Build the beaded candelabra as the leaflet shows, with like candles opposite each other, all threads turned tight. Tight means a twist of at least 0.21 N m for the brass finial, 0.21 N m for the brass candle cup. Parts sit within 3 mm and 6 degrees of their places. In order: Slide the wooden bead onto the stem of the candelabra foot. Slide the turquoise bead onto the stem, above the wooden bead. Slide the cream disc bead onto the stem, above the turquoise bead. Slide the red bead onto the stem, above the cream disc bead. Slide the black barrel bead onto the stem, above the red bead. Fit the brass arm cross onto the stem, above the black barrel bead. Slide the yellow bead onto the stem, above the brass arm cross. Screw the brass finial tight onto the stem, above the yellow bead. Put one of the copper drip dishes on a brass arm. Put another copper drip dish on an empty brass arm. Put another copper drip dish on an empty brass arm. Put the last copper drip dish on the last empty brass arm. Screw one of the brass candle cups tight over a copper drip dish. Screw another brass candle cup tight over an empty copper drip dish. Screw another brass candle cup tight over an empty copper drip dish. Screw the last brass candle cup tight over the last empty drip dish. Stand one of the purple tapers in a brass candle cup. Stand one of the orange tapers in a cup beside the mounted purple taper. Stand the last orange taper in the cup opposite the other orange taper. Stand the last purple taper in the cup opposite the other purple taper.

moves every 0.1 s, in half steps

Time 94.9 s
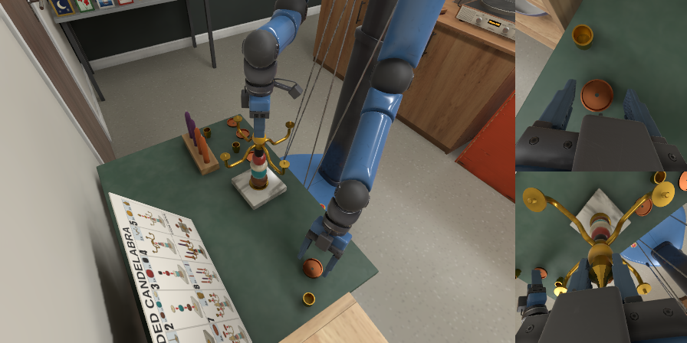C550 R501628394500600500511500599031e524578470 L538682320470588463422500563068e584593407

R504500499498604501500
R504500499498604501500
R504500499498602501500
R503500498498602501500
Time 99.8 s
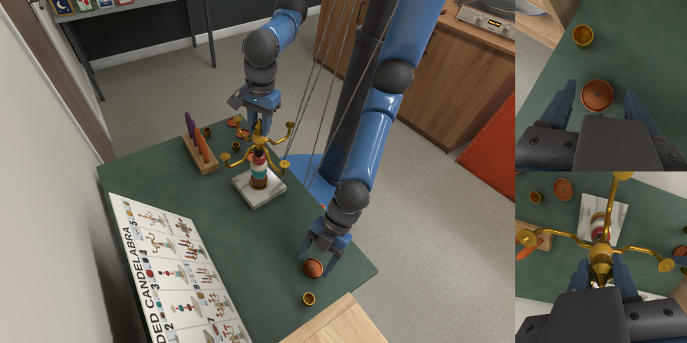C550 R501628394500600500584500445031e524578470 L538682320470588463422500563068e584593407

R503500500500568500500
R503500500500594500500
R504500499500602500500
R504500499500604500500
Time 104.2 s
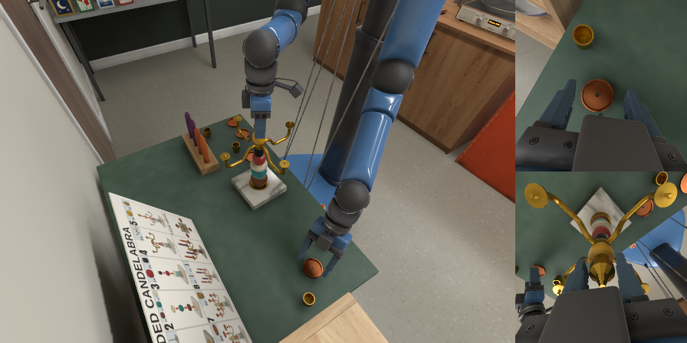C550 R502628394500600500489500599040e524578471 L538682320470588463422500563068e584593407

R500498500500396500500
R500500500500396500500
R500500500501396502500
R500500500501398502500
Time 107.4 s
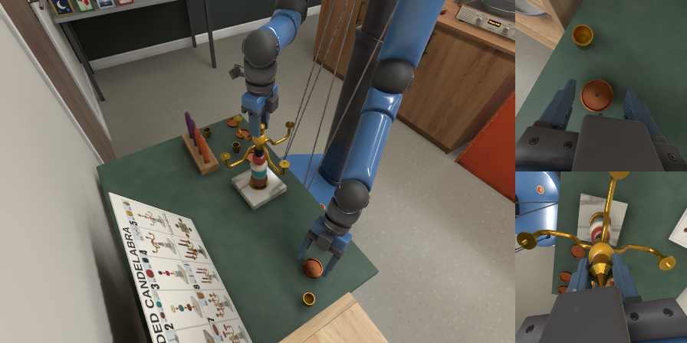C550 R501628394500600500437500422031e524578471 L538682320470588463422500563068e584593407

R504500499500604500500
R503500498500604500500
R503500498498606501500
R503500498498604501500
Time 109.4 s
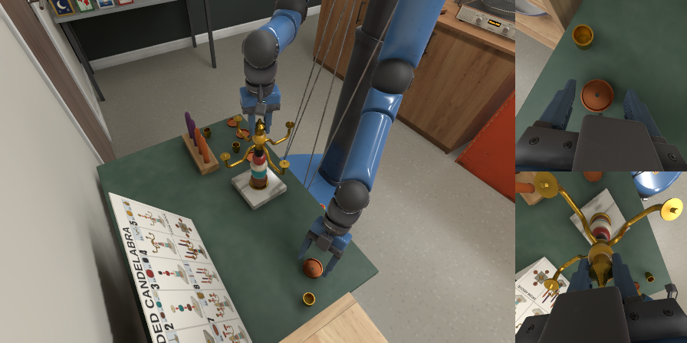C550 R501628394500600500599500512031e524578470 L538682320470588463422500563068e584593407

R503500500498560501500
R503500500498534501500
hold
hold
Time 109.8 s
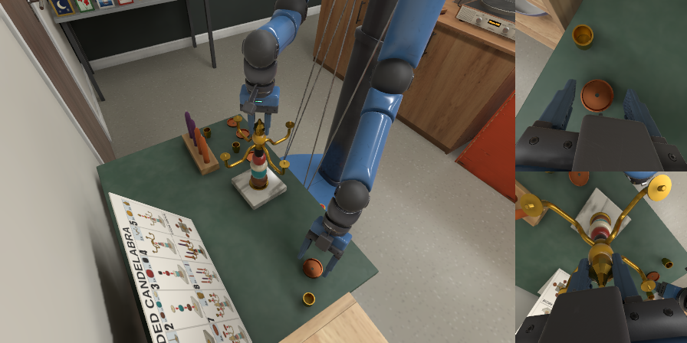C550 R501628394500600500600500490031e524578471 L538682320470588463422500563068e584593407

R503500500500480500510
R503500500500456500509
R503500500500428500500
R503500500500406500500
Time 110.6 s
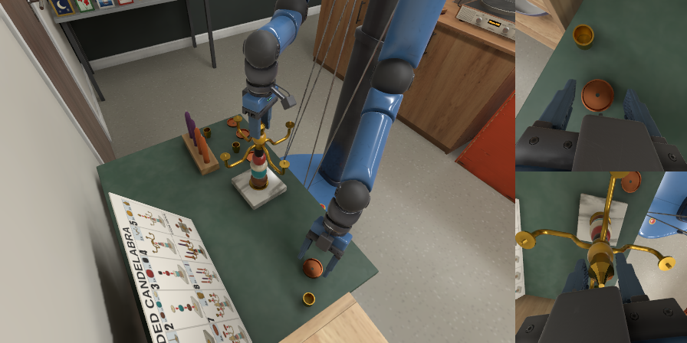C550 R502628394500600500546500589040e524578470 L538682320470588463422500563068e584593407

R500500500500396500500
R501500502500396500500
R501498502500398500500
R500498500500398500500
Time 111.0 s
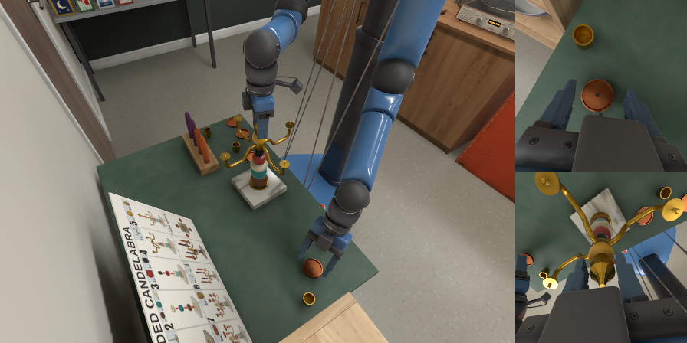C550 R502628394500600500469500595040e524578471 L538682320470588463422500563068e584593407

R500500500500396500500
R500500500500396500500
R500500500500396500500
R500500500500398500500
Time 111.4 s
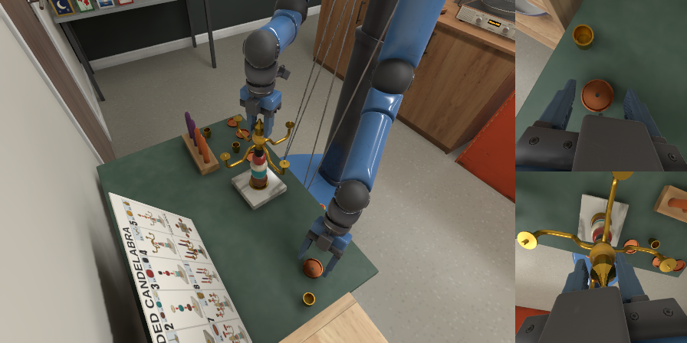C550 R502628394500600500411500545040e524578471 L538682320470588463422500563068e584593407

R500500500500398500500
R500498500501396502500
R501498502501396502500
R501500502500396500500
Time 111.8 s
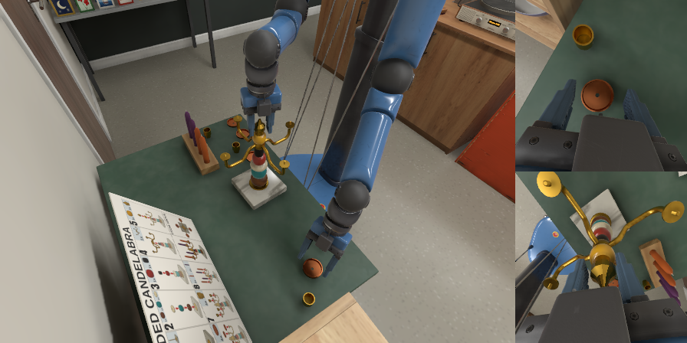C550 R502628394500600500405500469040e524578470 L538682320470588463422500563068e584593407

R500500500500398500500
R498500501500398500500
R500498500500396500500
R500498500500396500500
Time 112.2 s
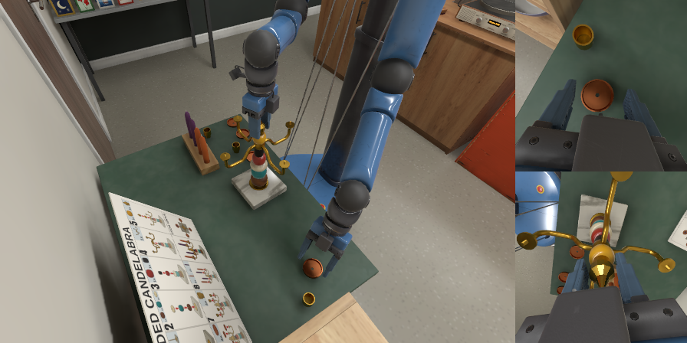C550 R502628394500600500455500411040e524578471 L538682320470588463422500563068e584593407

R500500500500396500500
R501500502500396500500
R501500502500398500500
R500500500500398500500
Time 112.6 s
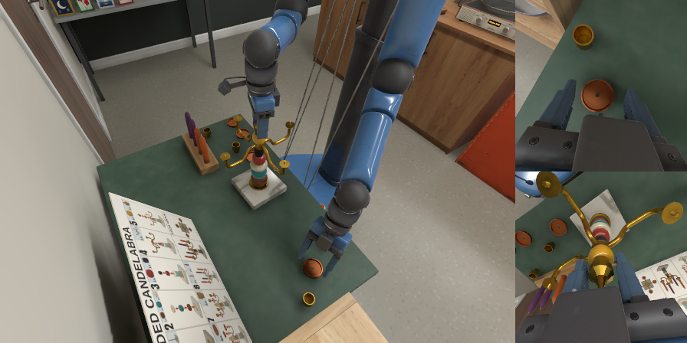C550 R502628394500600500532500405040e524578471 L538682320470588463422500563068e584593407

R500500500500396500500
R500498500500400500481
R500498500500418500500
R500498500500442500500
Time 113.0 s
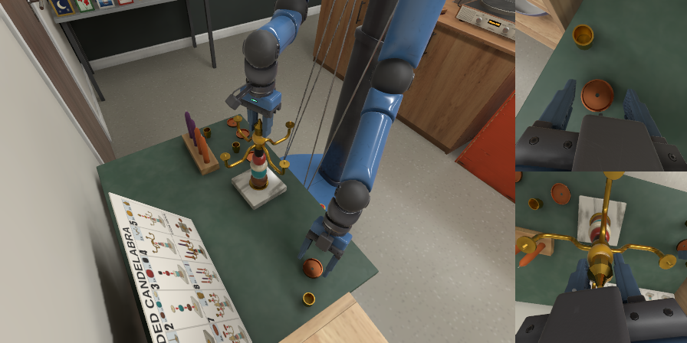C550 R501628394500600500584500446031e524578470 L538682320470588463422500563068e584593407

R500500500500486500500
R502500499498530501500
R502500499498568501500
R502500499500592500500
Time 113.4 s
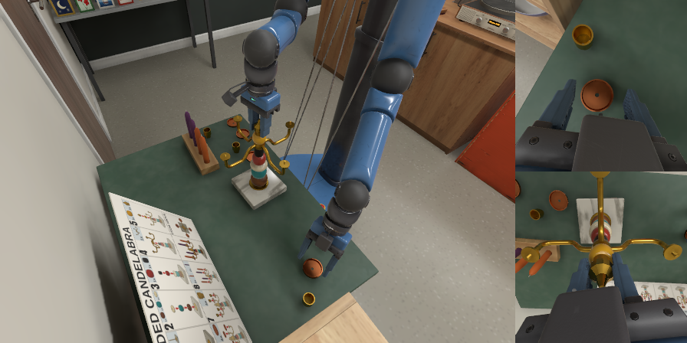C550 R501628394500600500564500423031e524578471 L538682320470588463422500563068e584593407

R502500499500602500500
R503500498500604500500
R503500498500606500500
R503500498500604500500
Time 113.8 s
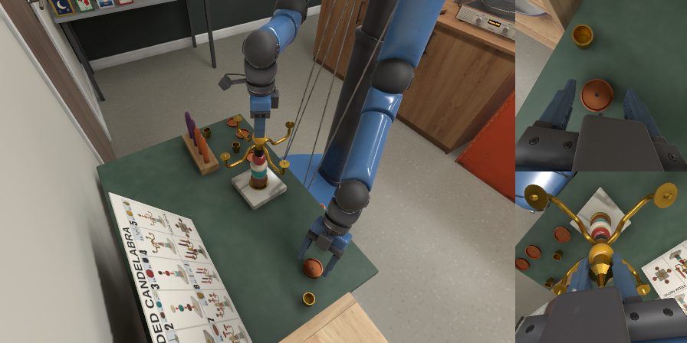C550 R501628394500600500491500400031e524578470 L538682320470588463422500563068e584593407

R503500498500604500500
R502500499500604500500
R502500499498606501500
R503500498498606501500
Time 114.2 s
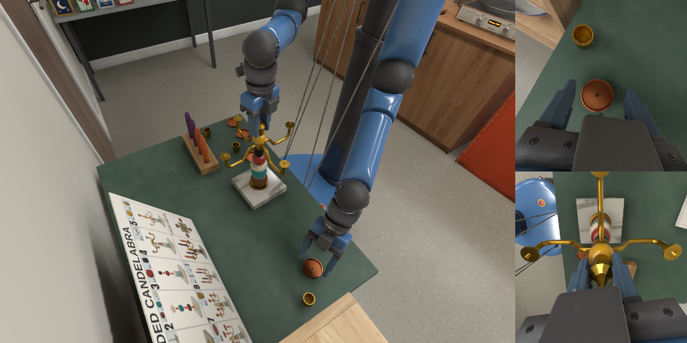C550 R501628394500600500423500436031e524578470 L538682320470588463422500563068e584593407

R503500498498604501500
R503500498498604501500
R503500498498604501500
R503500498498604501500
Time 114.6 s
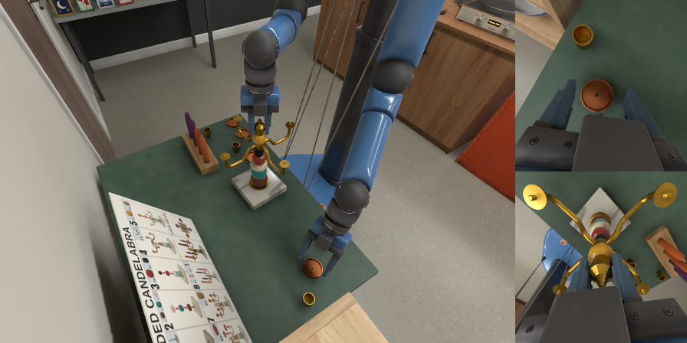C550 R501628394500600501400500509031e524578470 L538682320470588463422500563068e584593407

R503500498498604501500
R504500499498606501500
R504500499498606501500
R504500499498604501500
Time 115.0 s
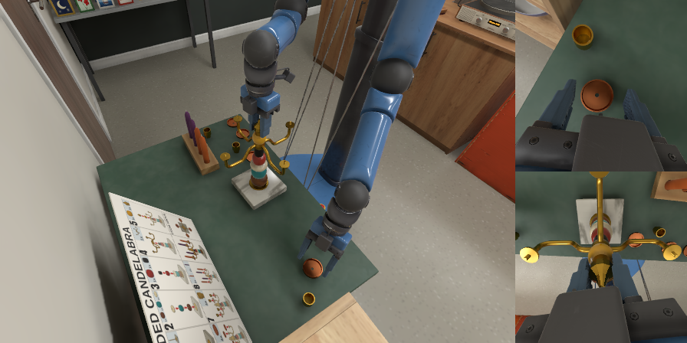C550 R501628394500600500436500577031e524578471 L538682320470588463422500563068e584593407

R504500499500604500500
R504500499500606500500
R504500499500606500500
R504500499500606500500
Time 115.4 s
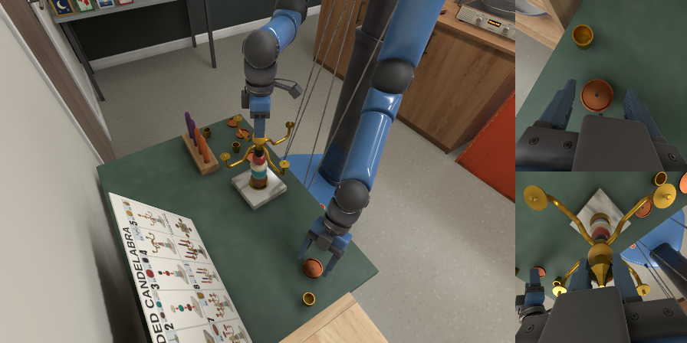C550 R501628394500600500509500600031e524578471 L538682320470588463422500563068e584593407

R504500499500606500500
R503500498498606501500
R503500498498606501500
R503500498499606498500
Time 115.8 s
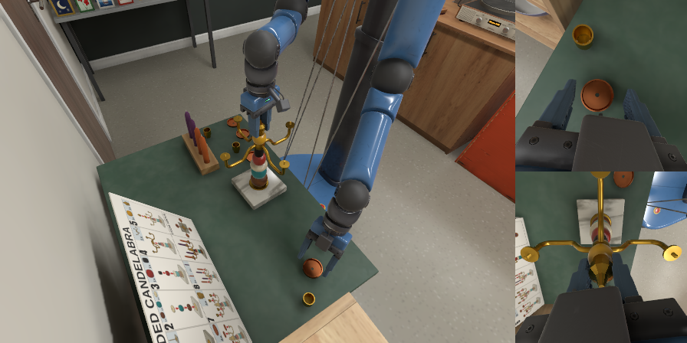C550 R502628394499600500576500564031e524578470 L538682320470588463422500563068e584593407

R502500499499608498500
R503500500500604500500
R503500500500588500500
R503500500500564500500
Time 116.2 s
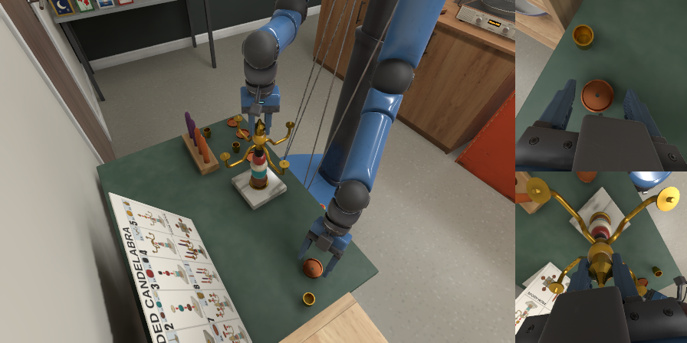C550 R501628394500600500600500502032e524578470 L538683320470588463422500563068e584593407

R502500503498536501500
hold
hold
R501498502500500500500
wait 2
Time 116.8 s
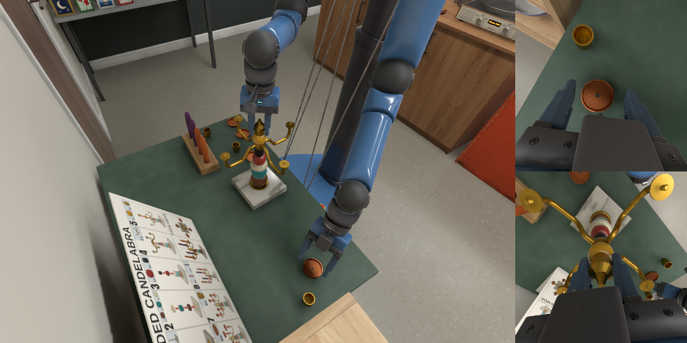C550 R501628394500600499600500492031e524578471 L538682320470588463422500563068e584593407

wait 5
R501498502500500500514
hold
hold
hold
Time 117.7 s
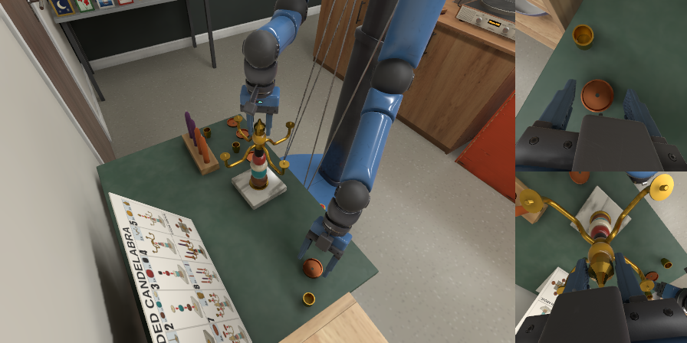C550 R501628394500600499600500492045e524578471 L538682320470588463422500563068e584593407

R500500500
hold
hold
R500500500500496500500 L500502500
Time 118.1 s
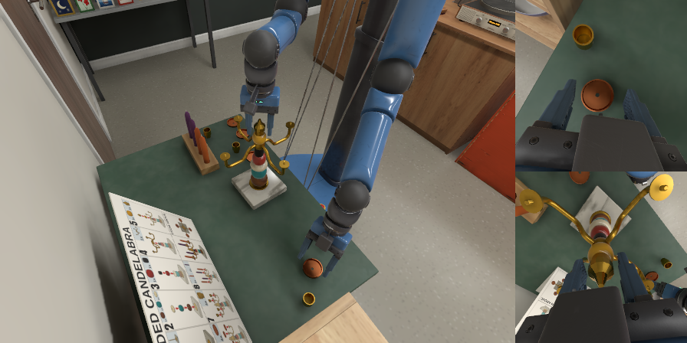C550 R501628394500600499600500492045e524578471 L538682320470588463422500563068e584593407

R501500502503480500500 L500510497
R502500503503456500500 L500520497
R502500503500426500500 L500530497
R501500502500404500500 L499536496
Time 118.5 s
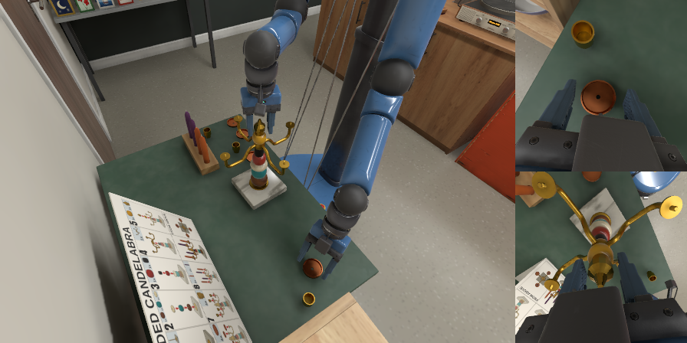C550 R502628394500600500597500525045e524578471 L538687320470588463422500563068e583592403

R500500500500394500500 L500530500
R500498500500392500500 L501518502500500500479
R500498500500392500500 L500508500
R501500502500392500500
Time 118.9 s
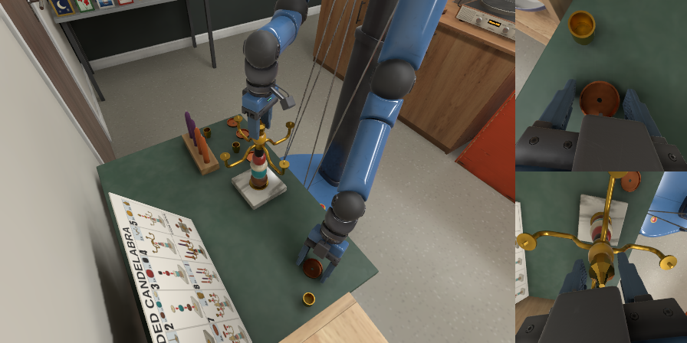C550 R502628394500600500548500588045e524578471 L538692319470588463422500563068e581589398

R501500502500392500500
R500500500500396500500
R500498500500416500500 L500500500
R500498500501440502500
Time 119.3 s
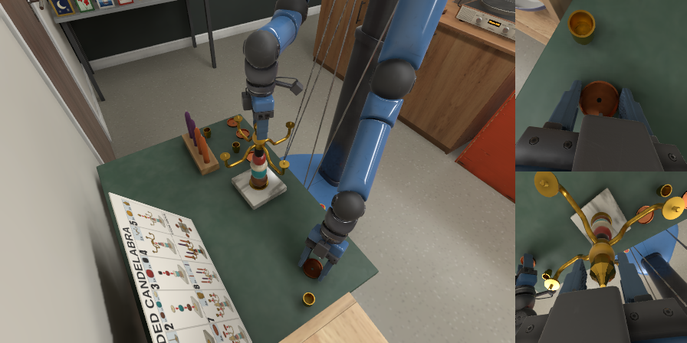C550 R502628394500600499476501597045e524578471 L538692320470588463422500563054e580589398

R500500500501468502500
R500500500500490500500 L500500500500500500490
hold
hold
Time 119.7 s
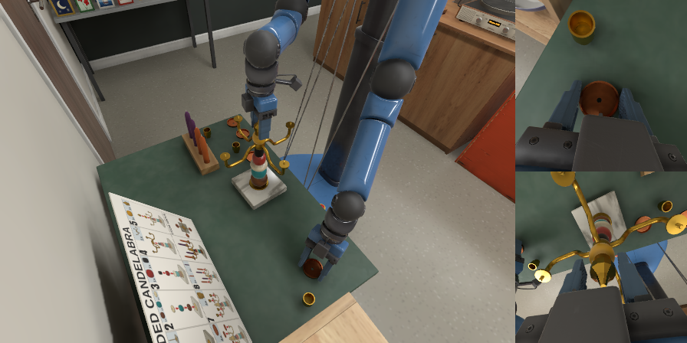C550 R502628394499600500462500593045e524578471 L538692320470588463422500563054e580589398

hold
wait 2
R501484502500496503500 L500486500
R502466506496492508500 L498468504
R510448515492490516500 L492450516500502500500
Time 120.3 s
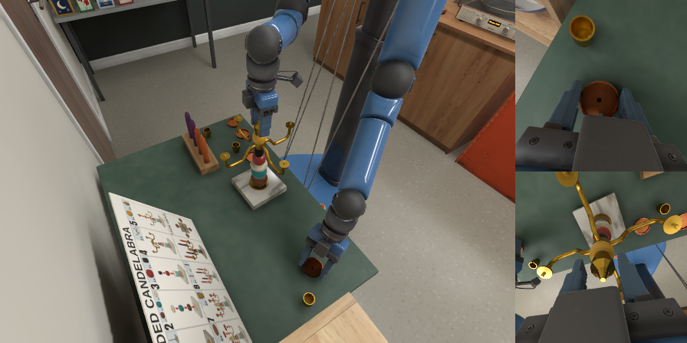C550 R502625394497600498459500591045e525579472 L538689320470588463422500563054e582591402

R520440528491490520500 L484434528
R524454547489488521500 L479420537
R524478565489486521523 L475414545500502500500
R512512580491484517500 L472414548
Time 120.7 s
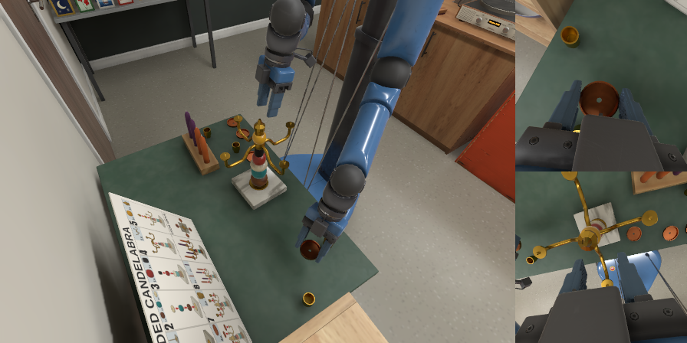C550 R507615404481598489451501587045e532587483 L534672327470588464423500564054e587596416

R497540589493482513500 L470416546500502500500
R484558589495480509500 L470416546500504500500
R476566583496480508500 L470416549500506500500
R471570576497478505500 L471416551501506502500
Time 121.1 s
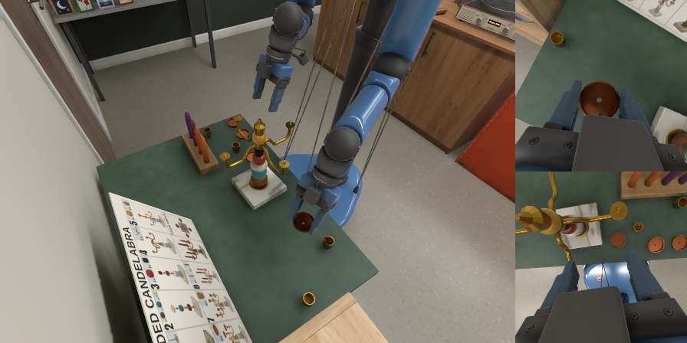C550 R504626423476595481439500579068e536596508 L528653338469588464425501566054e591597425

R470570575497478505500 L473418552501506502500
R467572572497478505500 L472420555500508500500
R465574569495476504500 L472424561500508500500
R465576566495476504500 L471432566502510499500
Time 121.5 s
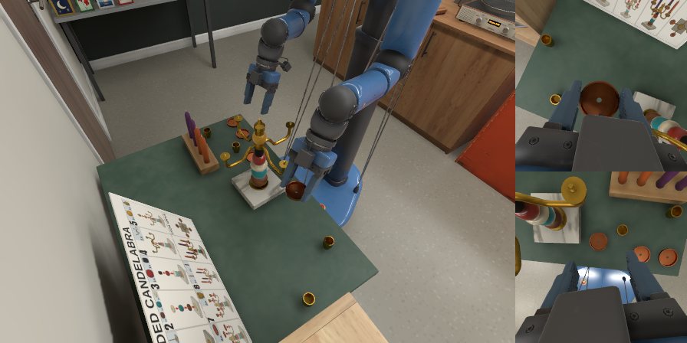C550 R497643439477594474426500567068e541598527 L522636350467588465428501569054e593598430

R464578564495476504500 L473442572502512499500
R463580560495474504500 L475458571501510502500
R463580557495474504500 L477474561501508502500
R468584553494474505500 L484492544
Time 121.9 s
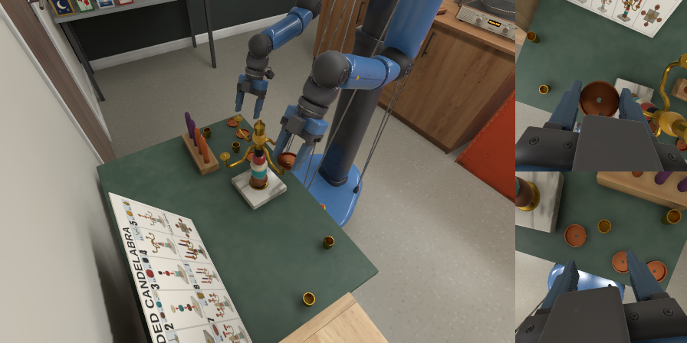C550 R489660452481592466414501551068e548597535 L517626365465588468433500574054e596598433

R470586546492474506500 L490506526500504500500
R478584533491474505500 L494516512
R486574518489478506500 L497518502
R493552508 L500512500
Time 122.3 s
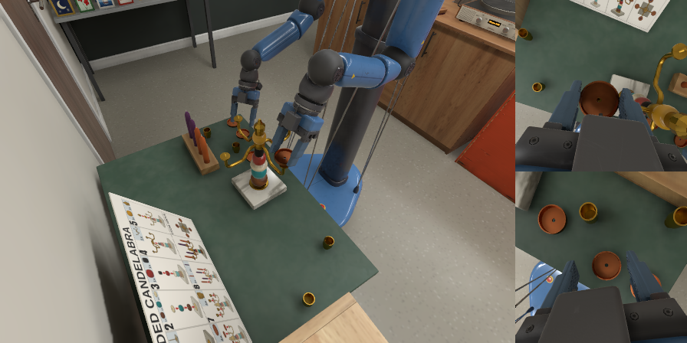C550 R484678460485589456406500534068e550597533 L515628369465588469434501575054e597598434

R498532504498496501500
R500514500
hold
hold
